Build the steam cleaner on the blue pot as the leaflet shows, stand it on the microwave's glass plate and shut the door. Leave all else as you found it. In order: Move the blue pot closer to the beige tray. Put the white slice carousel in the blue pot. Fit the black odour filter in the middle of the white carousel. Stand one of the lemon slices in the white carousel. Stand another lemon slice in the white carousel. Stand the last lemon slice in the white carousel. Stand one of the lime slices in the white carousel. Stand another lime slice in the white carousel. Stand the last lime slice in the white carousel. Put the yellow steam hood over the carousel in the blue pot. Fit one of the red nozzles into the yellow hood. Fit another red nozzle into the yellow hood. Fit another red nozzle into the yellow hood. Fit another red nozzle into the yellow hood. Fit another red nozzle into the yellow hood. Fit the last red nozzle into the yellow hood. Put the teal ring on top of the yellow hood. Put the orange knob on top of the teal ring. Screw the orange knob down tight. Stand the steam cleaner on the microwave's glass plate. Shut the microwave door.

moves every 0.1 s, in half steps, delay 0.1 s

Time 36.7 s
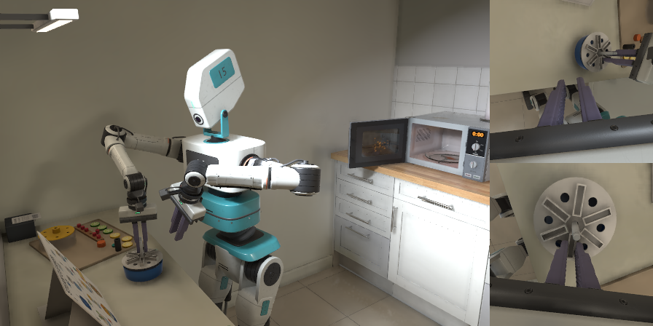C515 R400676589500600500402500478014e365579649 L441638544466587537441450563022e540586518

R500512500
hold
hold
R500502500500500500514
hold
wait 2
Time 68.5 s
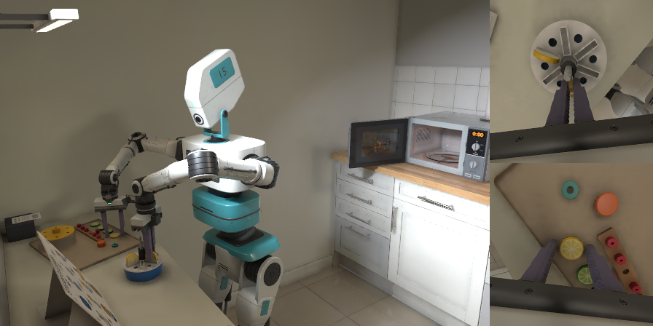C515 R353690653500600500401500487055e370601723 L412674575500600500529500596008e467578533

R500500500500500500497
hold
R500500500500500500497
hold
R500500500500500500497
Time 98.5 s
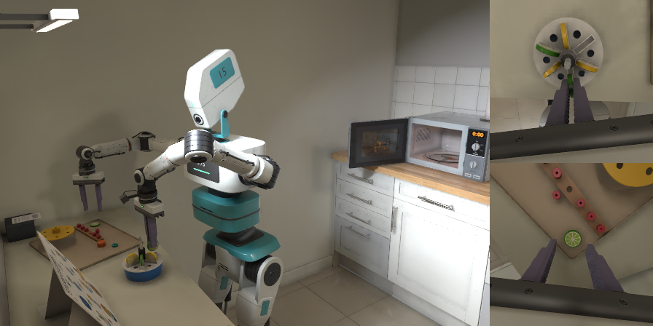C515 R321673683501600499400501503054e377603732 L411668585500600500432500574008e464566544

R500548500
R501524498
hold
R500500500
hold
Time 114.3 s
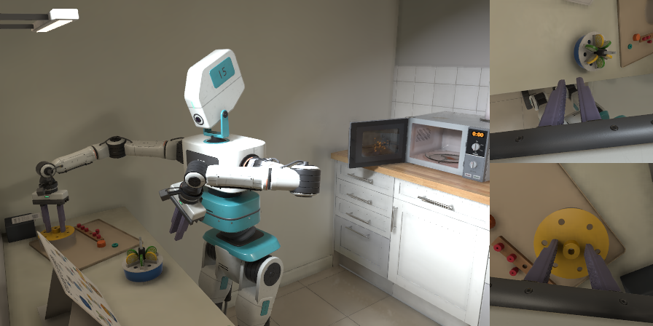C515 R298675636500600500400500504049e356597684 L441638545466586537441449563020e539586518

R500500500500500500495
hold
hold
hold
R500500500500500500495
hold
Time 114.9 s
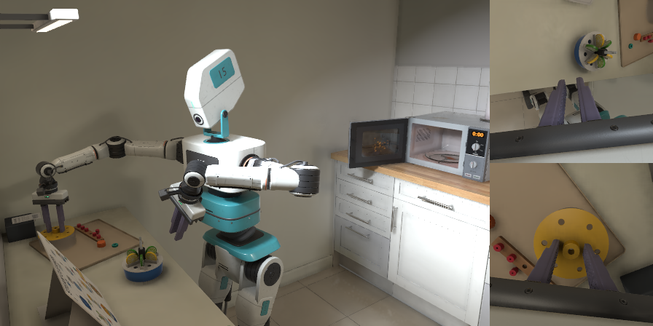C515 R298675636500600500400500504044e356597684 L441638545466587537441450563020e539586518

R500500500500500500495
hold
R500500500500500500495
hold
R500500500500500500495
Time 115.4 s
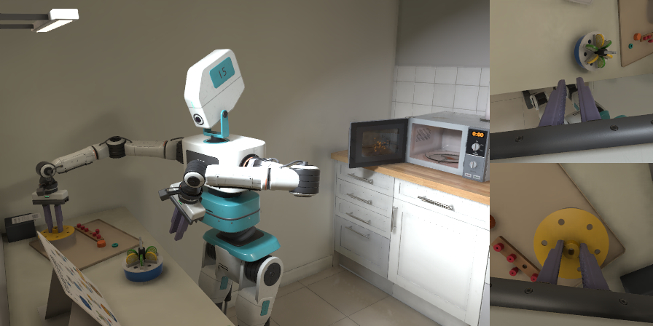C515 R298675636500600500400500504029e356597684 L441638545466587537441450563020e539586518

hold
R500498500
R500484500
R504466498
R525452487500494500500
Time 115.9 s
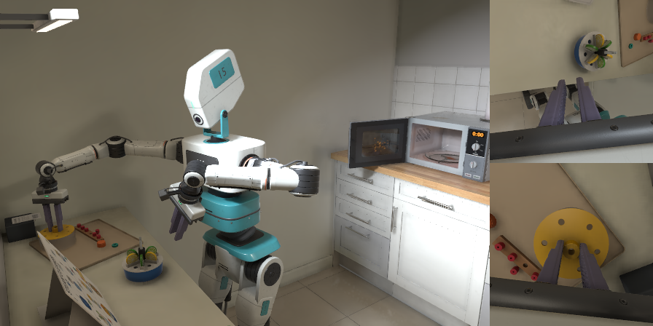C515 R298673636500600500400500504028e356597684 L441638545466587537441450563020e539586518

R551448476500486500500
R573452464500480500500
R586460458501478498500
R593464455501476498500e507474514
R594464453499476497500
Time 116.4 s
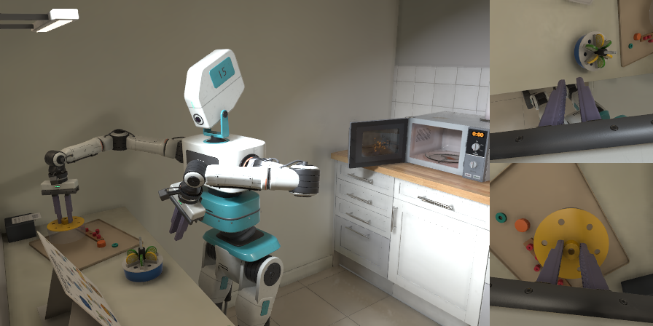C515 R316661628499600500401499488028e358591690 L441638545466587537441450563020e539586518

R594464453498476499500
R594464453500476500500
R593462455501476498500
R594464453499476497500
R594464453499476497500e504472472
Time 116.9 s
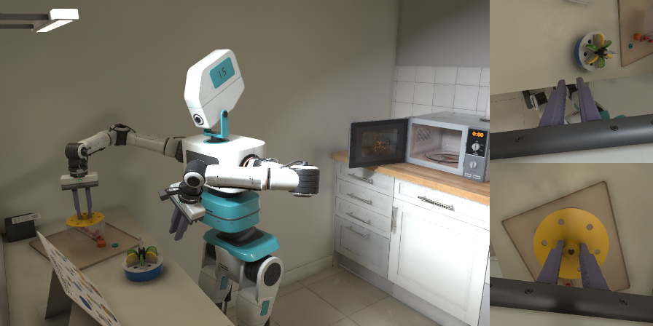C515 R342651615500600500406500465028e359585689 L441638545466587537441450563020e539586518

R594464453501476498500
R594464453500476500500
R593464455500476500500
R593464455498476499500
R593464455498476499500e513468447
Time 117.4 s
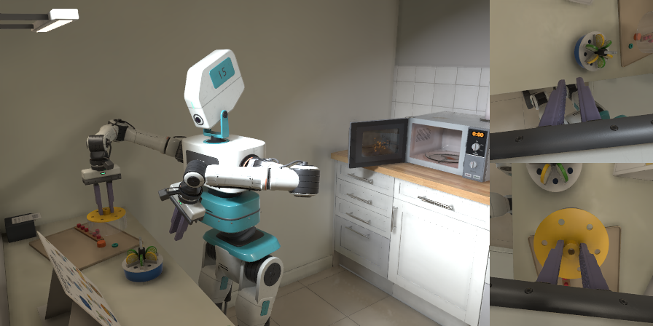C515 R368641603499600500417500444028e360578679 L441638545466587537441450563020e539586518

R590466456501476498500e518466443
R583472460501478498500
R552492474498488499500
R520510491498496499500
R503512499
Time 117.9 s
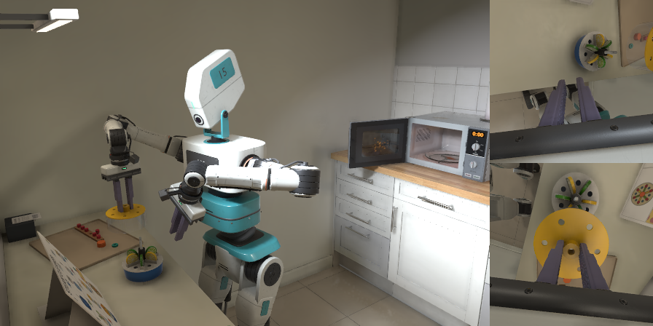C515 R388636593500600500428500430028e364571665 L441638544466587537441450563020e539586518

hold
hold
hold
R508498491
R518498479
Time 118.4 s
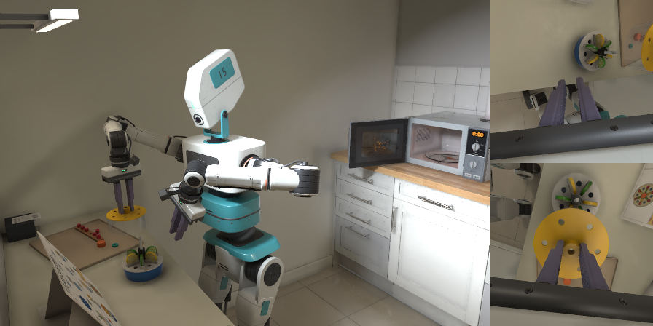C515 R388637593500600500428500430028e364572665 L441638545466587537441450563020e539586518

R533498464
R544498454
R545498453
R542498456
R534502465
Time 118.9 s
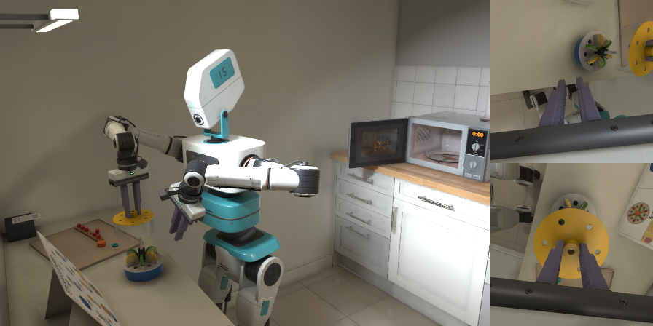C515 R398637582500600500428500430028e368570653 L441638545466587537441450563020e539586518

R522508476e513496475
R510514488
R505518496
R501532498
R500544500
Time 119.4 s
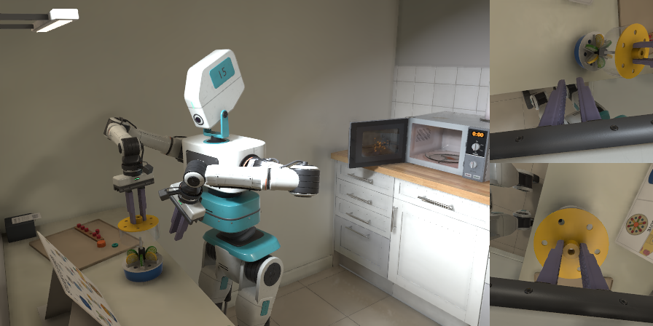C515 R403641578500600500428500430028e371571646 L441638545466587537441450563020e539586518

R499552502
R500556500
R500556500
R500554500
R500544500
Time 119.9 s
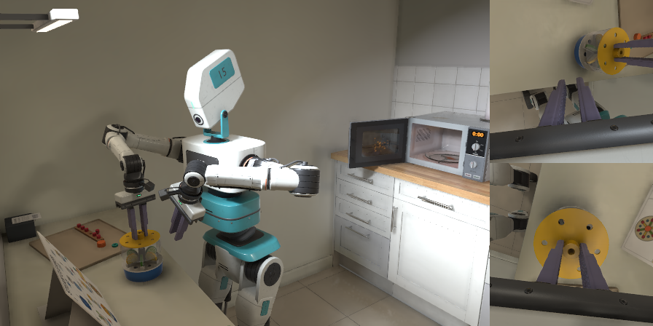C515 R403657578500600500428500430028e369577644 L441638545466587537441450563020e539586518

R500532500
R500518500
R502510501
hold
hold
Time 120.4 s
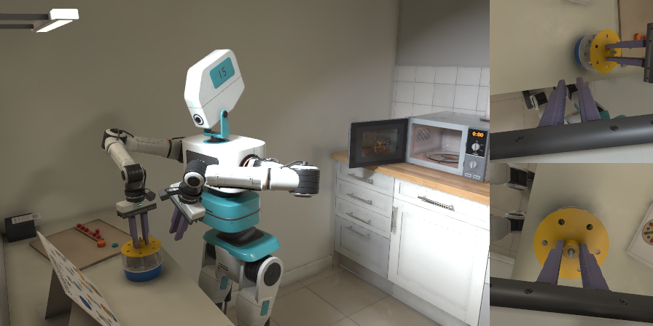C515 R403664578500600500428500430028e368581643 L441638545466587537441450563020e539586518

R498500499500500500520
hold
hold
hold
hold
hold
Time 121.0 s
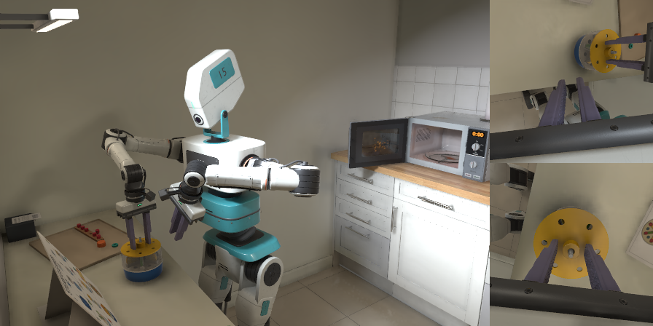C515 R403664578500600500428500430048e368582643 L441638545466587537441450563020e539586518

R499498502
R499486502e503486502
R499470502
R492464512500506500500
R477466528500514500495
R458488551500526500500
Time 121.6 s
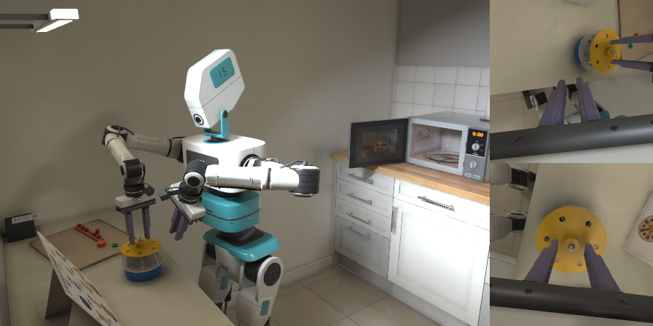C515 R402658579500600500427500432048e368578645 L441638545466587537441450563020e539586518

R441510569500536500500
R435522579501540498500
R434522581502540501495e478508590
R433522578502540501500e485506590
R434520577502542501495
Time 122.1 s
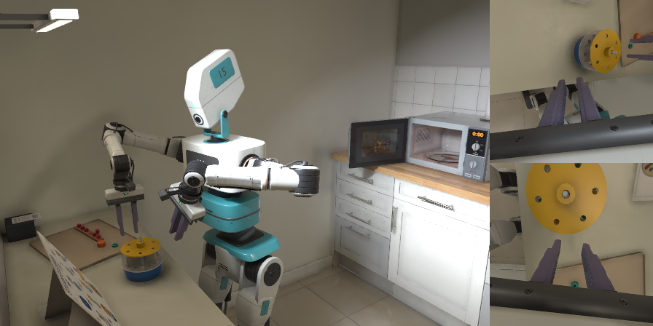C515 R386660597500600499409500459038e360579667 L441638545466586537441450563020e539586518

R433522578502542501500
R434522581502540501496
R434522581501540498500
R433522578500540500500
R433522578502540501500e516526579
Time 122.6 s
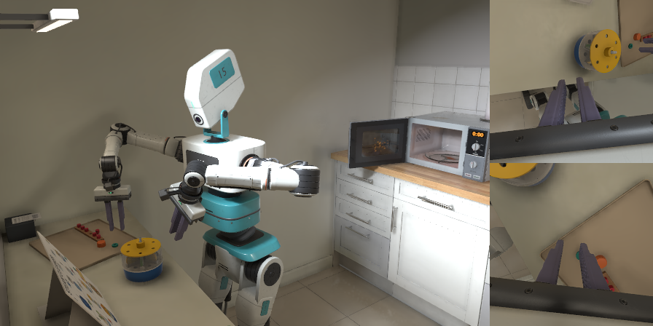C515 R368666619501600499400501498029e359585693 L441638545466586537441450563020e539586518

R433522578502540501500e520522572
R432522580502540501500e523524567
R434522581502540501500
R433520578502540501500
R435522579502540501500
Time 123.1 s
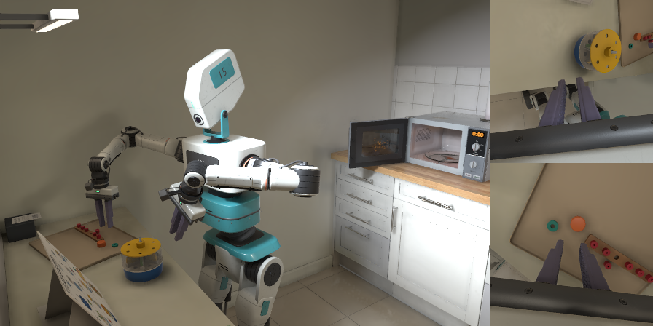C515 R349672641500600499407500536029e365593714 L441638545466586537441450563020e539586518

R433522578502542501500
R438522574500538500500
R459526550500524500500
R482526521502512501500
R494516506
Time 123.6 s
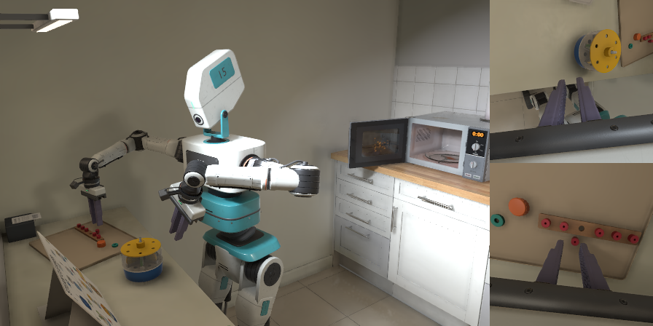C515 R332679661501600499425501566029e371600724 L441638545466587537441450563020e539586518

hold
hold
hold
R501508498
R501518498
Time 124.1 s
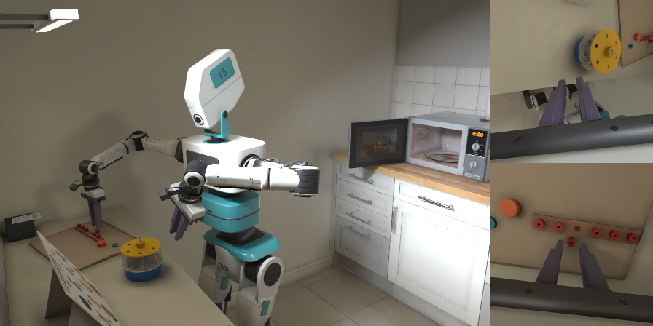C515 R332681661500600500426500567029e371600724 L441638545466587537441450563020e539586518

R500524500
R500526500
R500520500
R498514499
hold
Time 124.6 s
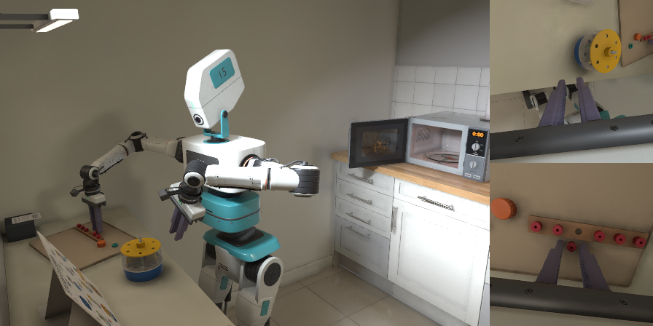C515 R332687661500600500426500567029e370600723 L441638545466587537441450563020e539586518

hold
R501500498499500502471
hold
R500500500500500500500
hold
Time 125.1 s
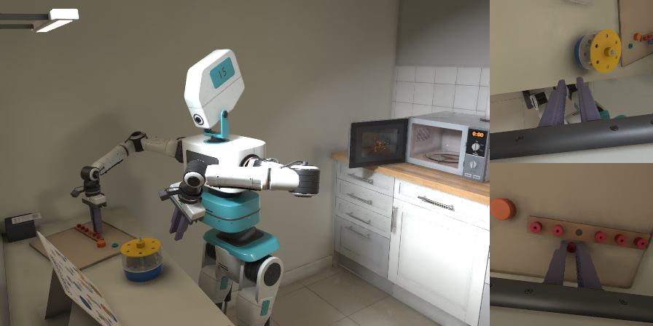C515 R332688661500600500426500567016e370600723 L441638545466587537441450563020e539586518

R500496500
R502484501
R503468499
R508454491
R520446480
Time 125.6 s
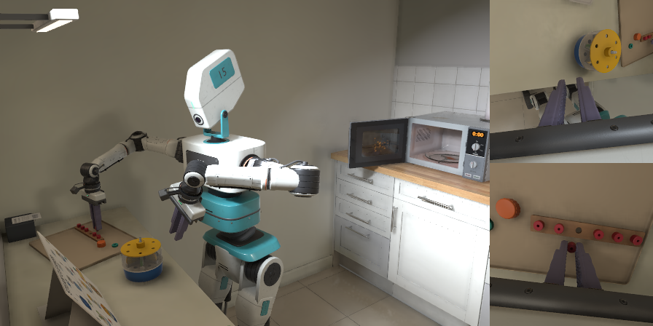C515 R332683661500600500426500567015e370600724 L441638545466587537441450563020e539586518

R539454458
R558466440
R567472429
R571474427
R572476425e475470451
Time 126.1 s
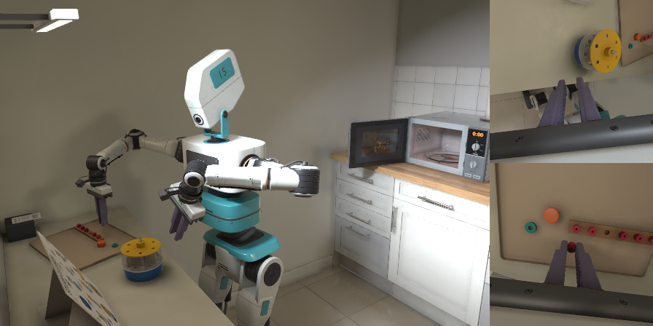C515 R346672646499600500426499567015e368597719 L441638545466587537441450563020e539586518

R572474425e475468443
R572474425e476468437
R572476425e479466429
R569474426e482466424
R571474427e486468418
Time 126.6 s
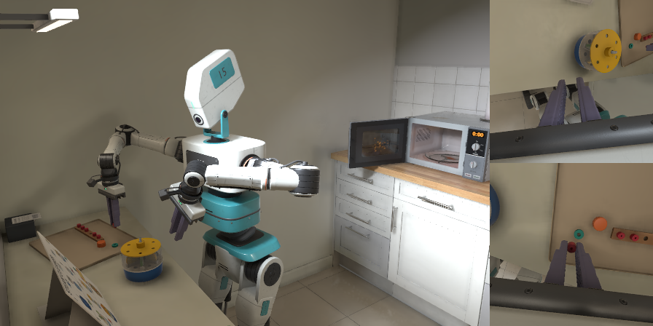C515 R366665626499600500426499567015e361588702 L441638545466587537441450563020e539586518

R572476425e491468414
R572474425e498468411
R570474424e504470408
R570474424e512472408
R571474427e518474409
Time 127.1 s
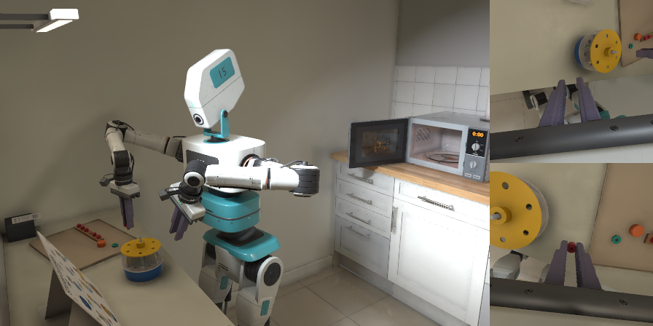C515 R386657605499600501426499567015e360579676 L441638545466587537441450563020e539586518

R571474427e524476411
R572474425e531480411
R572476425e536482414
R568478427e542484420
R564482434
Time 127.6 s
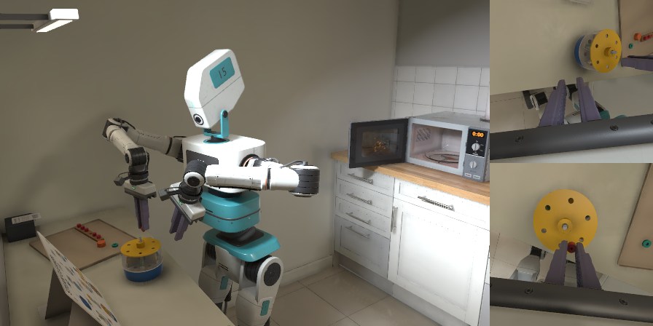C515 R406650584499600501426499567015e368572650 L441638545466587537441450563020e539586518

R546500451
R527520470
R510528488
R504524498
R500514500
